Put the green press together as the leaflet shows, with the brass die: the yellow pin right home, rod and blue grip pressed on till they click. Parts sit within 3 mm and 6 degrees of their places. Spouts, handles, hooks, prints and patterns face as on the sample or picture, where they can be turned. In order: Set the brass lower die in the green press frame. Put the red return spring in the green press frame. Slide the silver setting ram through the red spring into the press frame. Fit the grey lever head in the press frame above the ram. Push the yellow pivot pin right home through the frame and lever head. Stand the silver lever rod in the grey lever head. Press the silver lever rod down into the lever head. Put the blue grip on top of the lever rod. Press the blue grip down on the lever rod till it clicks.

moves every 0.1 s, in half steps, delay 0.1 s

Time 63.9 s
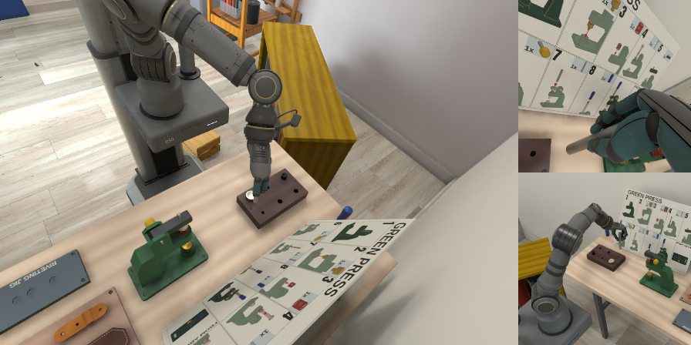C553 R511621334501600500497500400005t513530605i520546605m506550606e443553398

R389410431500486500500
R387412431500484500500
R387414431500484500500
R387422433500486500500
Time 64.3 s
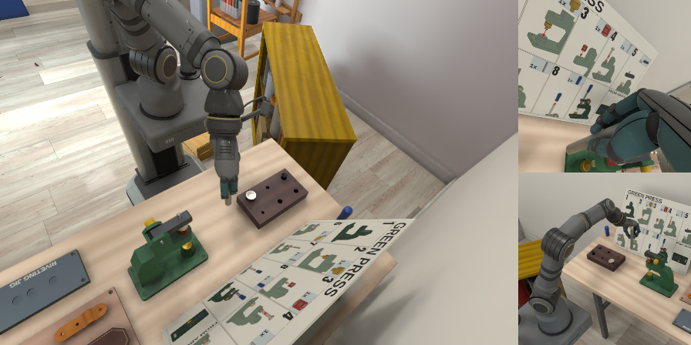C553 R497609324501600500504500400005t513530605i520546605m506550606e437550403

R389430435500486500500
R403450445
R425468457500492502500
R452484473500494502500
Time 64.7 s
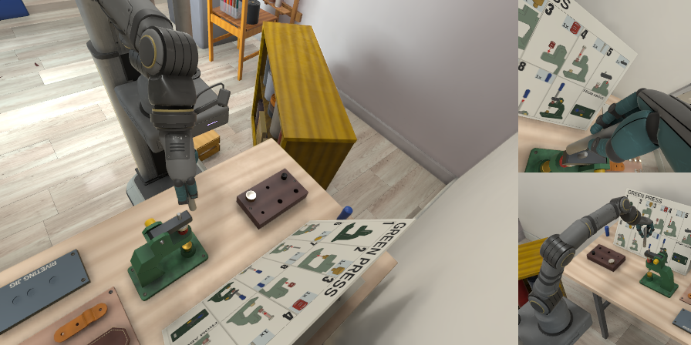C553 R480599315501600500511500401005t513530605i520546605m506550606e429550404

hold
hold
hold
hold
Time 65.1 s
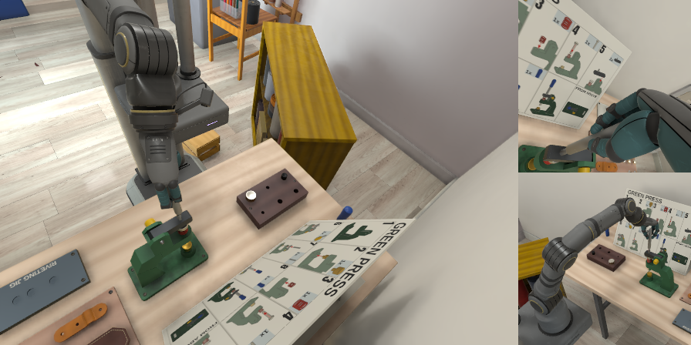C553 R476597312500600500513500401005t513530605i520546605m506550606e426551403

hold
hold
hold
R502500500
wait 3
R502502500496500502500
R502504502494500504500
R502508504494500504500
R502508504494500504500
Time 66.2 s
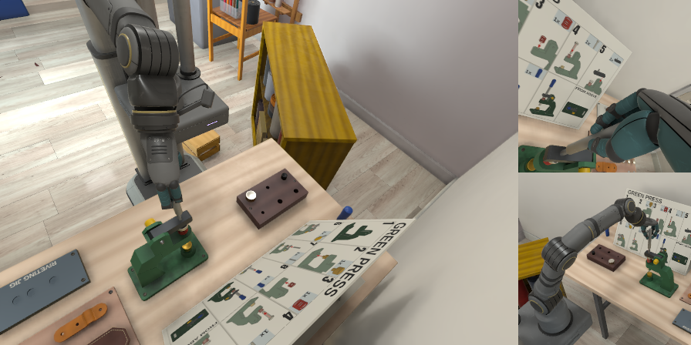C553 R476598312500600499513499401005t513530605i520546605m506550606e427551404

R502510502t500511496
R500512500
R500516498
R500520498
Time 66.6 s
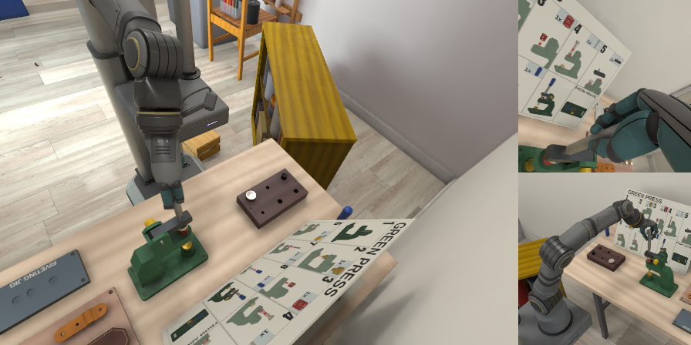C553 R477600313498600496513496401005t512530604i520546605m506550606e427550405

R500524500
R500522500
R500516500
hold
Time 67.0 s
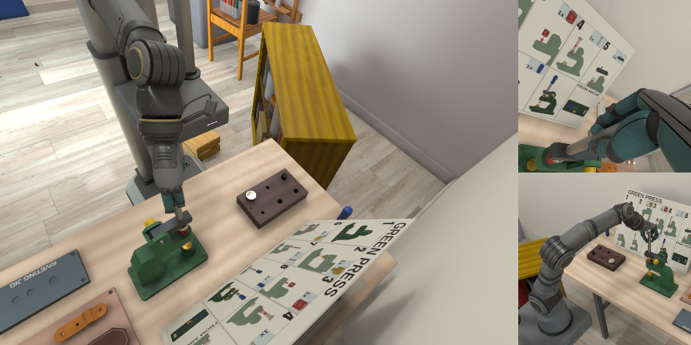C553 R477603313498600496513496401005t512530604i520546605m506550606e427550405

hold
hold
R500502500t500509497i499497499m500494497
Rt500503499i500499499m500498499
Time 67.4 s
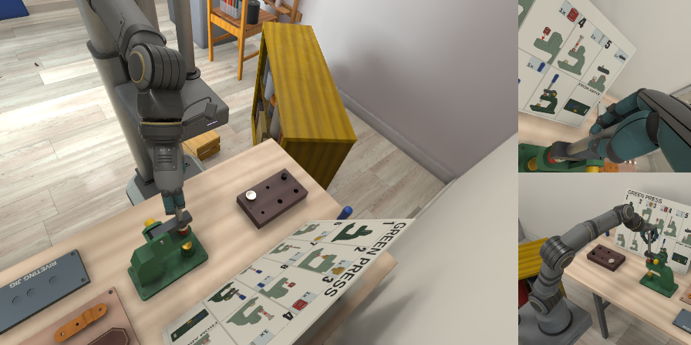C553 R477604313498600496513496401005t512530604i520546605m506550606e427550405

Rt500499500i500501500m500501500
Rt500499500i500501500m500501500
R500500498t500498500i500502500m500502500
R500496498t500498500i500503500m500503500
R500480498502500498500t500496500i500506500m500504500
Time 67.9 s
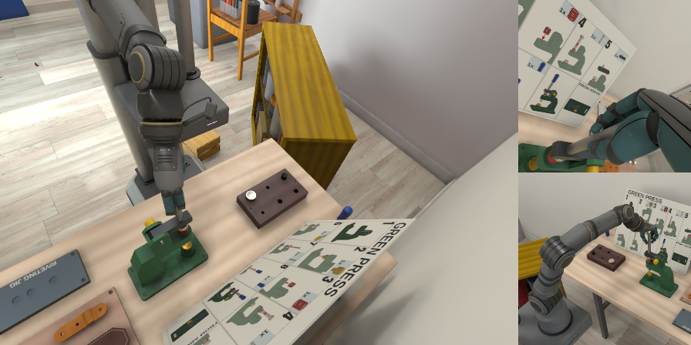C553 R477604313498600496513496401010t512527605i520548605m506552606e427550405

R500464498504500498500t501497500
R500444500m500501500
R500434498506500498500
R500432500m500499499
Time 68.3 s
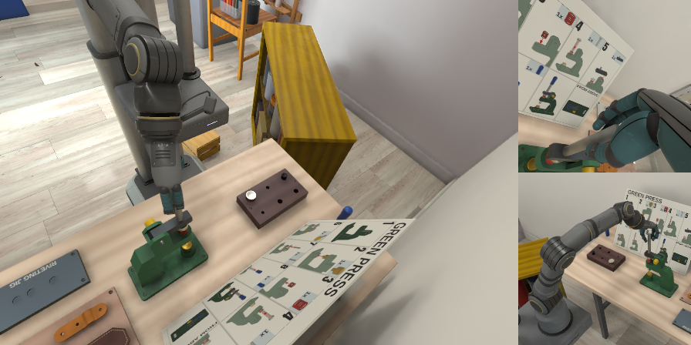C553 R477599313499600498513498401017t512524605i520553605m506555606e427551404

R500442498504500496500
R500460500
R500478500502500498500
hold
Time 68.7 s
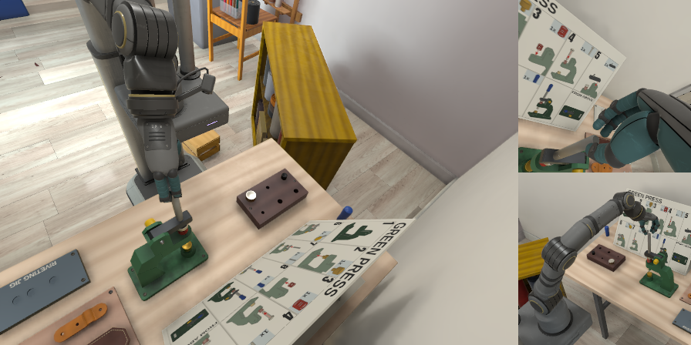C553 R477590313500600500513499401017t513524605i520554605m506554605e427551403

hold
hold
R500500498
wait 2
Rt500503500i500498500m500498500
R500502500t500505500i500495500m500496500
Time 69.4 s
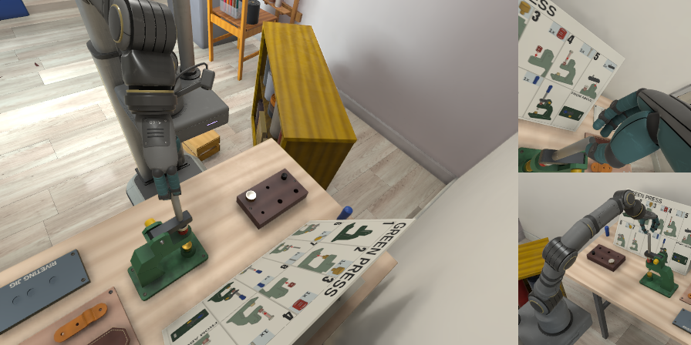C553 R477590313500600500513500401017t513524605i520554605m506554605e427551403

Rt500505500m500496500
R498502500t500505500i500495500m500496500
Rt500505500i500495500m500496500
R498502498t500505500i500495500m500496500
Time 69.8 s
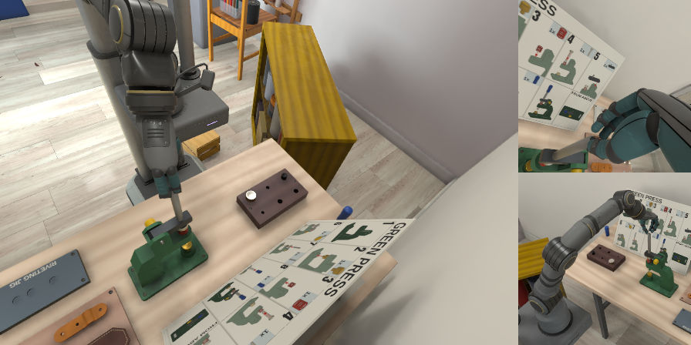C553 R477590313500600500513500401007t513530605i520549605m506550605e427551403

Rt500505500i500495500m500495500
R500504500t500504500i500496500m500495500
R500506500t500502499i500498499m499500500
R500510500t501512495i498493497m499495497
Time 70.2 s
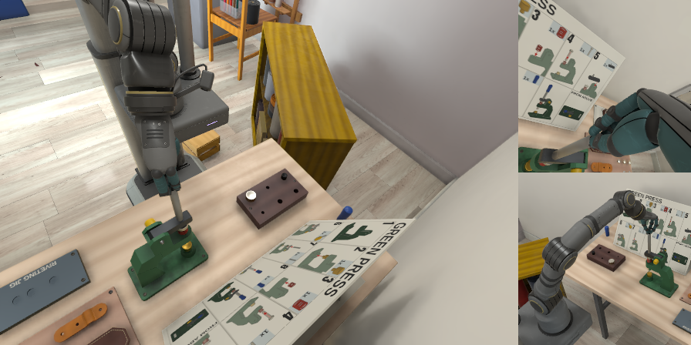C553 R476590313500600500513500401000t513535605i520543606m506544605e426551403

R500514500t503524489i496488494m499489494
R500518498t504530484i496486493m499486492
R500524500t504524488i497490495m499490495
R500532498t504519491i499492496m498493497
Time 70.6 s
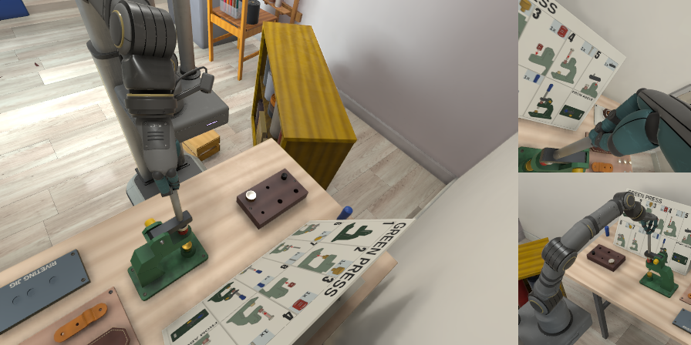C553 R476591313500600500513500401000t511537604i518540605m506542604e426551403

Rt503512496i498495498m501496499
R498522496t501497502i498500500m502502501
R498508494t500494503i498499500m501504502
R498494494
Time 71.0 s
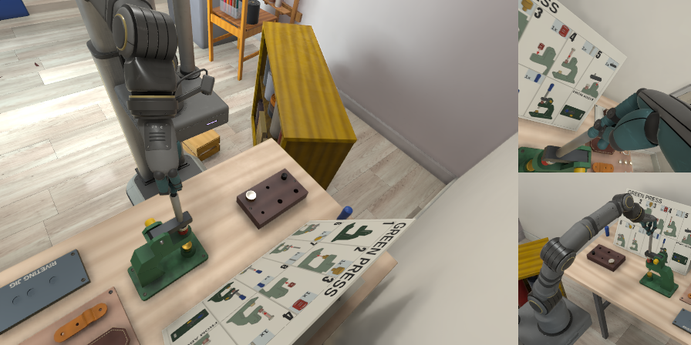C553 R476592314501600499513498401000t514549600i521542606m504537602e426551404

R500480496
R500470498
R500470498
Rt500494503i499498499m501507504
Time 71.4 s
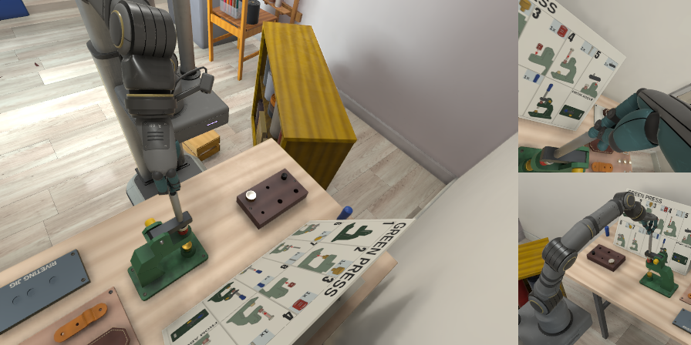C553 R476590313500600500513500401000t513547601i520541605m504535601e426551403

Rt499494502i500499499
Rt499493502i501499500
Rt498494501m500507505
R500500500
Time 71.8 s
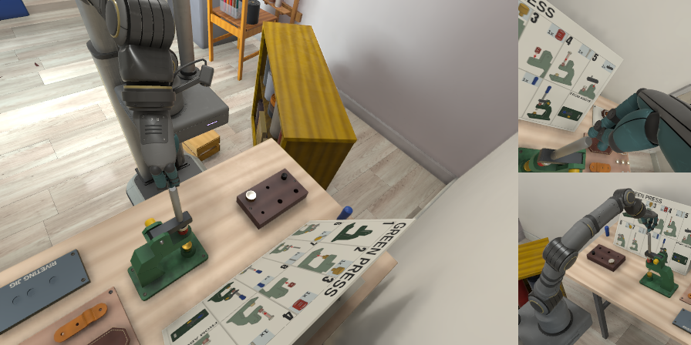C553 R476588313500600500513500401000t513545601i521541605m504535600e426552403

Rt498495501
Rt497495501i501500500
Rm499508505
Rt497495501i501501500
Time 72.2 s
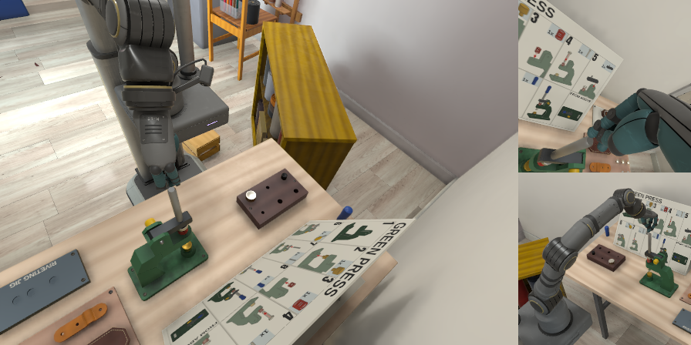C553 R476588313500600500513500401000t513545600i522540605m504534600e426551403

hold
Rt496495501
hold
Ri501502501
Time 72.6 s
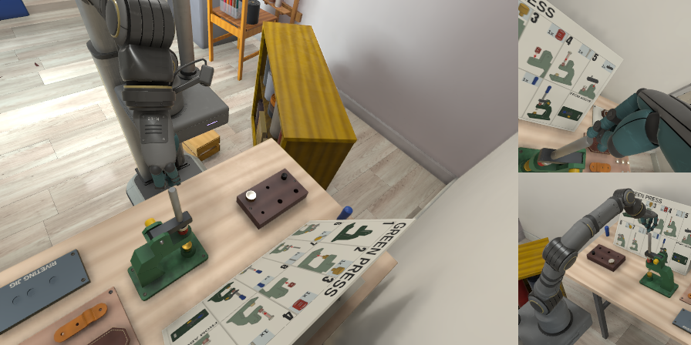C553 R476588313500600500513500401000t513544599i522540605m504534601e426551403

Rt496495501i502502501
hold
hold
Rt495495501
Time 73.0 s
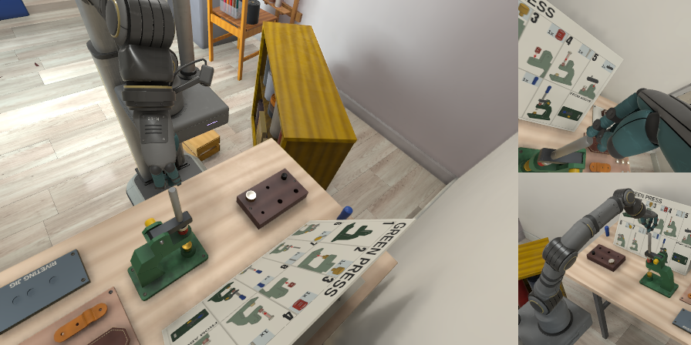C553 R476588313500600500513500401000t513544599i523540605m504534601e426551403

hold
hold
hold
Rm500507504
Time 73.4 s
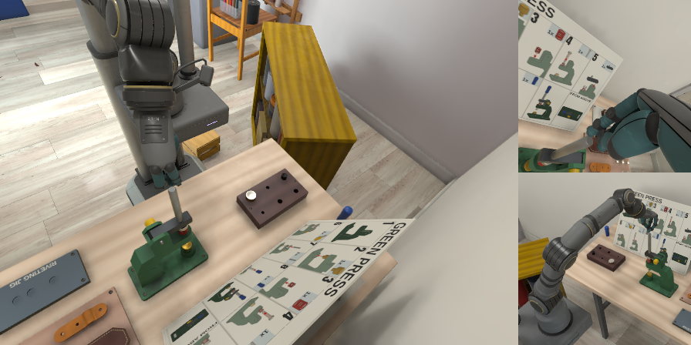C553 R476588313500600500513500401000t513544598i523541605m504535601e426551403

hold
R502508500500500502500
R502516500
R502520500
R500520500i501501500
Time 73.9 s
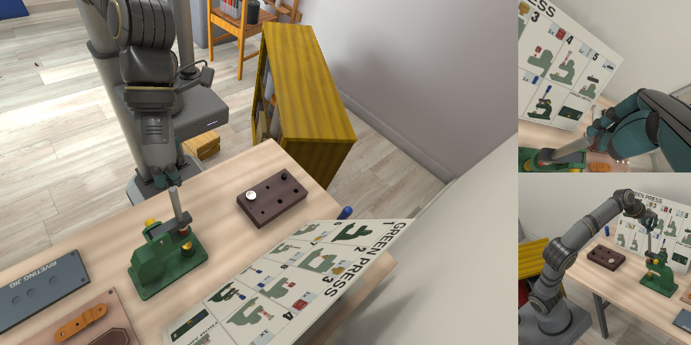C553 R476589313500600500513500401000t514544598i523541605m504535601e426551403

R500522500
R500524500
R500528500
R500530500
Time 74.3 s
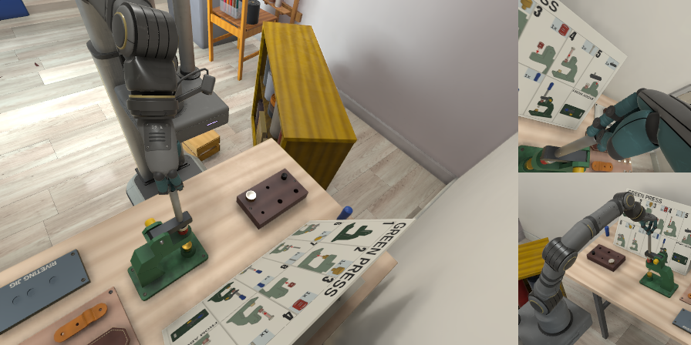C553 R476592313500600500513500401000t514545598i523541605m504535601e426551403

R500532498t496506497i499495498m499500500
R500526498t499517490i495486494m498493495
R498508496t501520488i494484493m499488492
R498486498t501515492i496483492m498488492
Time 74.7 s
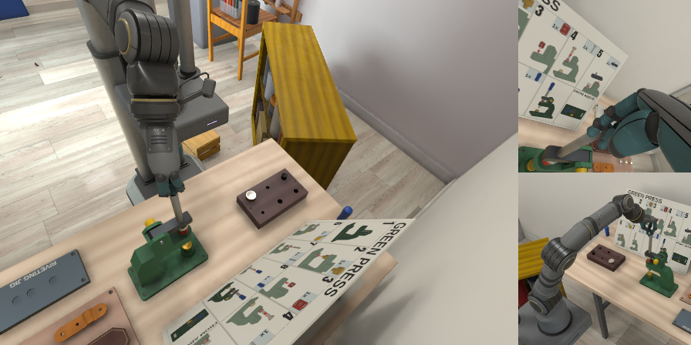C553 R477594313500600499513499401000t514554592i520540605m504537602e426551404

R498468496t502512494i499482490m499494496
R500456496t503512493
R500462500t503510494i498485492m499497498
Rt503513491i497484491m499495496
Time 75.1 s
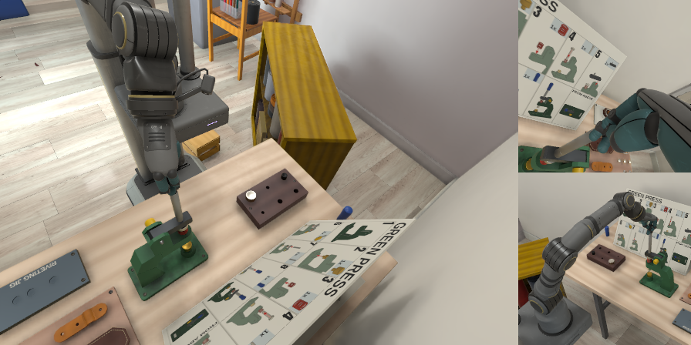C553 R476591313500600500513500401000t513556593i518538604m504532599e426552403

Rt504513491m499494496
hold
Ri496484491
Rt504513491i495484490
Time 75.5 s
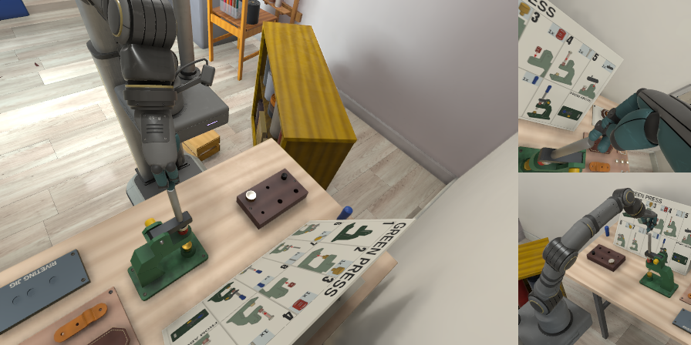C553 R476588313500600500513500401000t513557593i518538604m504533599e426552403

R500500498t502508496i497487493m499496498
Rt501503500i499491495m499499499
Rt499497504i500495497m499503501
Rt498490508i503497498m499507503
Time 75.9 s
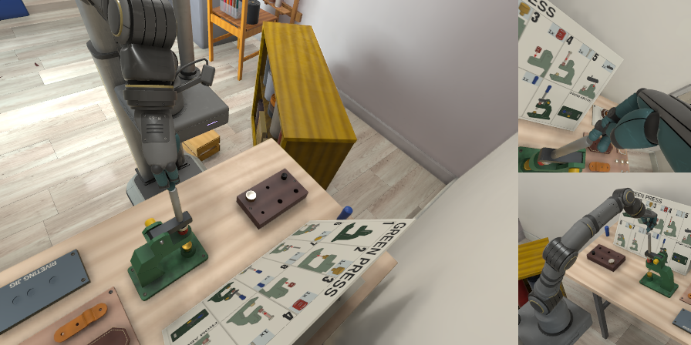C553 R476588313500600500513500401000t513557594i517539604m504533599e426552403

Rt497482509i505501499m498510504
Rt497484507
Rt497486505i502503500m499506503
Rt498492502i501501500m500503502
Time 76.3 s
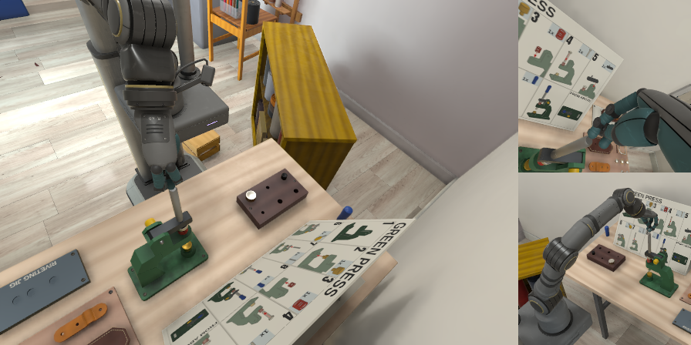C553 R476588313500600500513500401000t513549601i521539602m503540601e426552403

Rt498493503
hold
R504500500m499503501
R520504502500496500500t497486503i501504501m499508502
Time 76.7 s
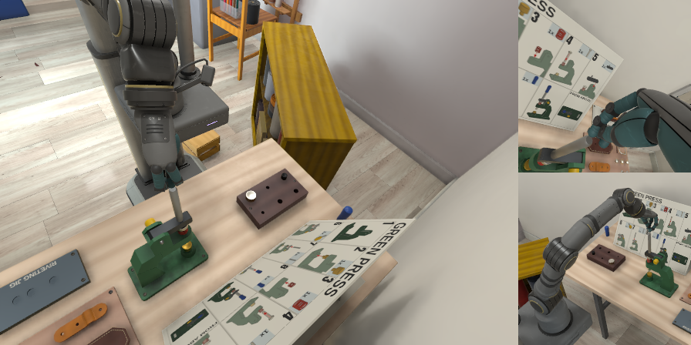C553 R476588313500600500513500401000t513547602i522540602m503540602e426552403

R540512506500490500500t497475505i503516502m500519503
R570526511500484500500t498472504i502522501m499522502
R596540517500476500500t499476501i500518500m500519500
R616552521500472500500i499512500m501510500
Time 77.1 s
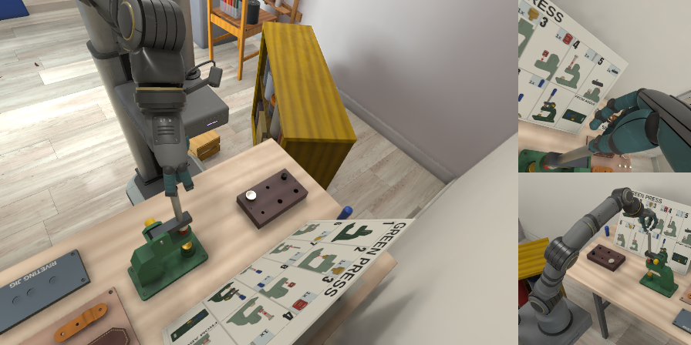C553 R481589314499600500517500401015t511527607i524553604m503556604e427552402

R626558524500468500500t501493499i499506501m502504501
R630562526500468500500t501497499i498503501
R632564526500468498500i498501500e545524453
R632566528500468498500i498500500m501500500
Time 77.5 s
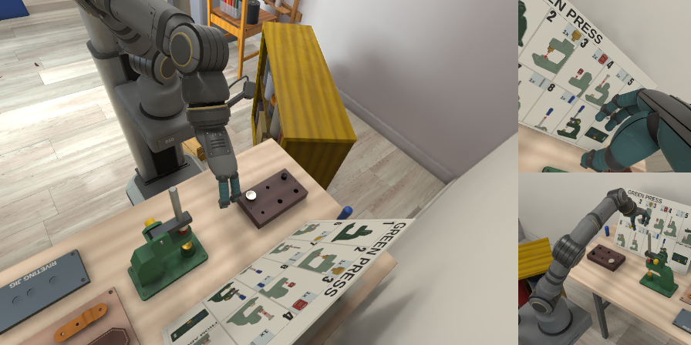C553 R499598317499600500532500405039t511514606i523565605m504566605e432555395

R632568530500466498500
R630568532500466500500t501500499i499500501
R628570532500466500500
R628572534500466500500
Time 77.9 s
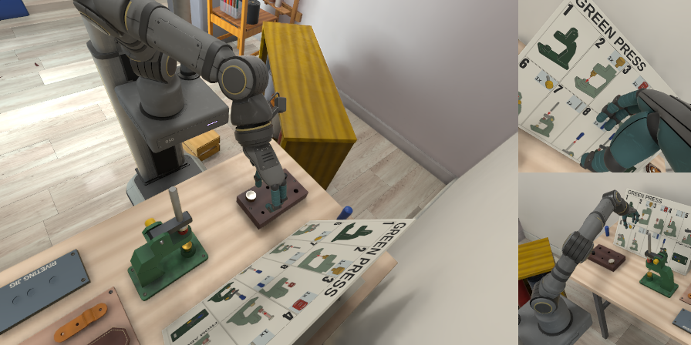C553 R519608322500600500548500412039t512514605i521566605m505566605e439559387

R626572536500468498500
R626572538500468498500
R624574538500468498500
R624574540500466498500
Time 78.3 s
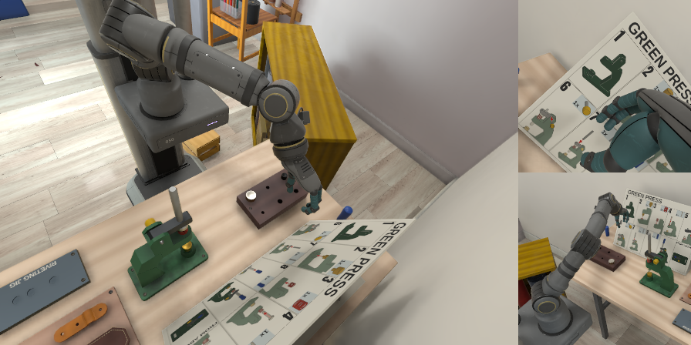C553 R539619327500600500563501422039t512514604i520565605m505566605e450567380

R624574540500466498500
R624572540500466500500
R624570538498468500500
R622568535498468500500
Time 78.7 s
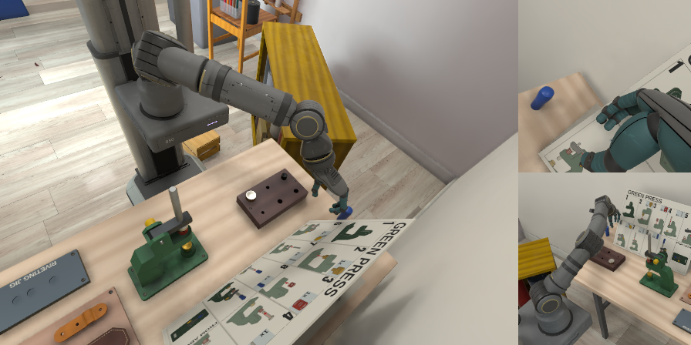C553 R558630333500600501575501434039t512514604i520565605m505566605e464578377

R616566533498470498500
R596558525500474498500
R572548519500480498500
R542530511
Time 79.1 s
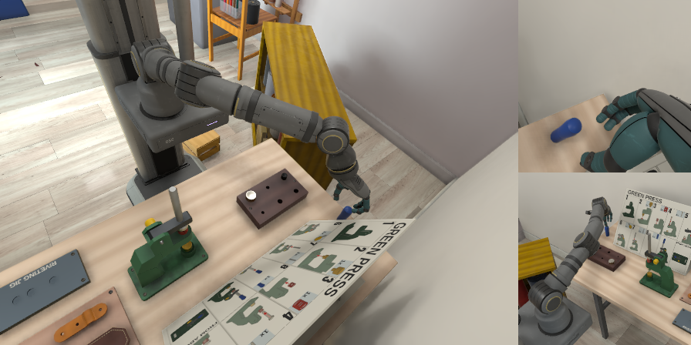C553 R576641338500600500585500448039t512514604i520565605m505566605e480592380

hold
hold
hold
hold
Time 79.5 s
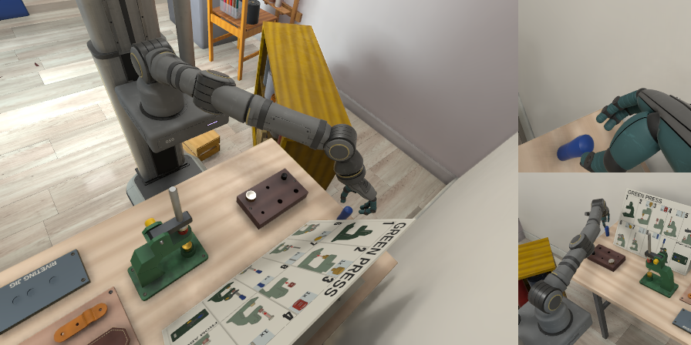C553 R582645340500600500588500452039t512514604i520565605m505566605e486598384

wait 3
R496498500
hold
hold
R498498498
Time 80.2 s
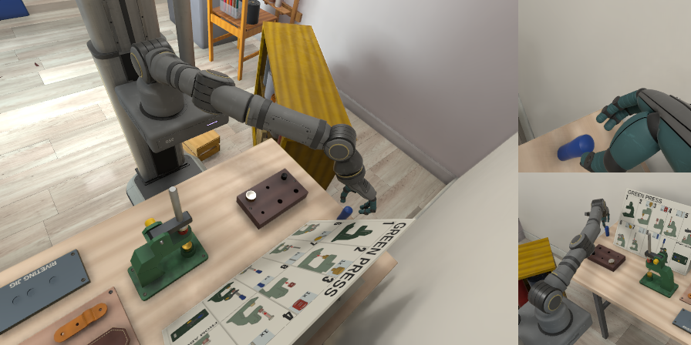C553 R582645340500600500588500452039t512514604i520565605m505566605e486598383

hold
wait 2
R498512500t500502500i500498500m500497500
R498526498500498502500t501505500i499497500m500498500
R498544498t500502500i500498500
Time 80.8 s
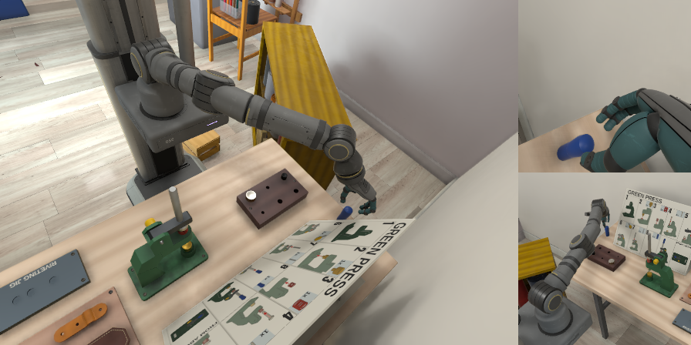C553 R581646340500600500588500452036t512515604i520564605m505564605e486599383

R498552498t501506499i500496499m500497499
R498548500t500499500i500500499m500499500
R498540500i500501500
R498526500
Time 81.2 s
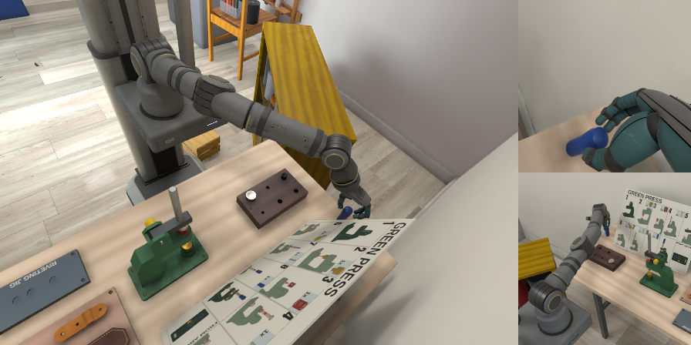C553 R581653340499600500588501453032t513518604i520562605m505562605e486601383

hold
hold
hold
hold
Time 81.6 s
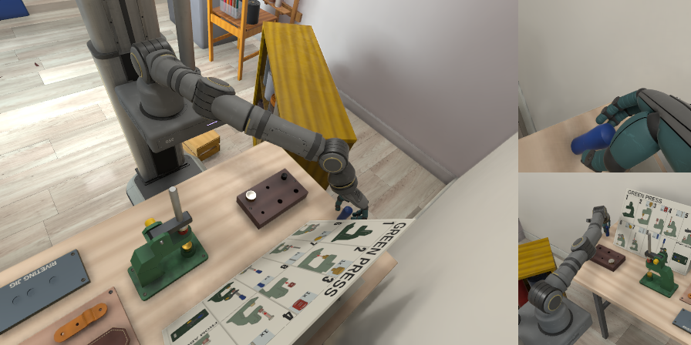C553 R581655340499600500588501453034t513516604i520563605m505563605e486602383

Rt500502500i500497500m500498500
Rt500505500i500495500m500496500
hold
Rt500504500i500495500m500496500
Rt500504500i500495500m501496500
Ri500495500m501496500
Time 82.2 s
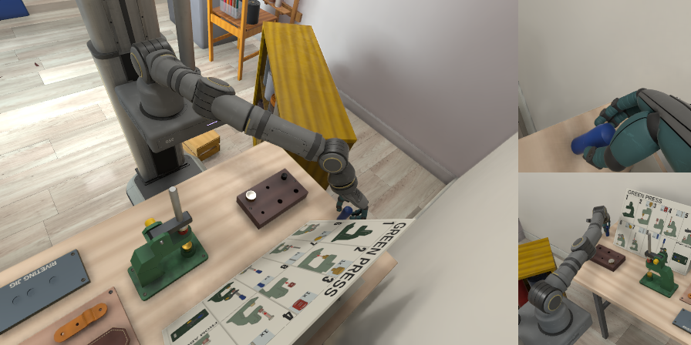C553 R581655340499600500588501453024t513521604i520557605m505558605e486602383

Rt500504500i500495500m500496500
Rt500501500i499500500m499500500
Rt500505498i499499499m500499499
Rt501508498i499497499m500498499
